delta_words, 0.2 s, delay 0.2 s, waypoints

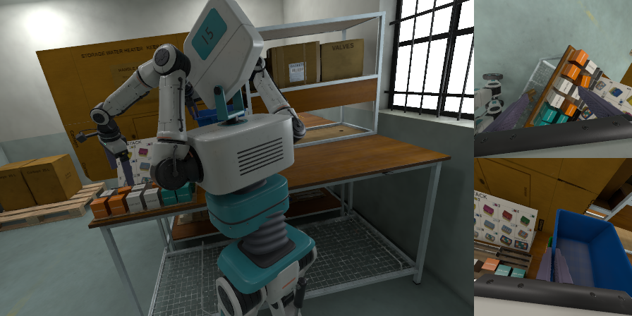R -223 144 1098, -3 71 70, 97 -15 19, 9. L -503 291 820, -19 94 28, -70 -33 63, 128. Base. Camera 1430, -5 33 94, 99 14 0

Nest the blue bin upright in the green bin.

R right 1 up 2 tipaway 0 close 9 L right 0 tipaway 0 B502500489
